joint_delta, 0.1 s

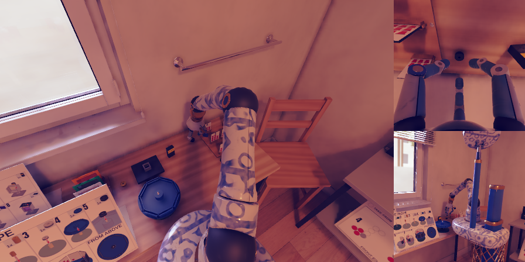R joints 41 57 30 82 -33 36 -65, 624 -210 813, 24 -1 -97, 43 90 10, 43, tips 0 -30 146, 26 15 146, -26 15 146. Torso joints 523. Base. Head -29 46. Camera 10 112 1549, 61 -34 -72, -49 -87 0

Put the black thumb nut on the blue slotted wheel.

R500507504489501511492500t500499500i500500500m500499500 B500500500
